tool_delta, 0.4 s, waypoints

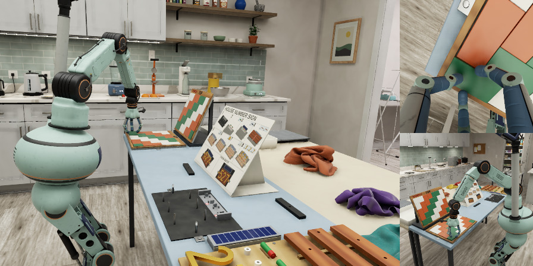R -409 396 1832, -3 99 13, 33 13 -94, 33, tips 0 -15 143, 28 8 146, -28 8 146. Base. Camera 1232, 1 21 98, 100 -3 0

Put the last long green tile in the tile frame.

R501498463500500500568t500457504i523521501m478521501 B500500500
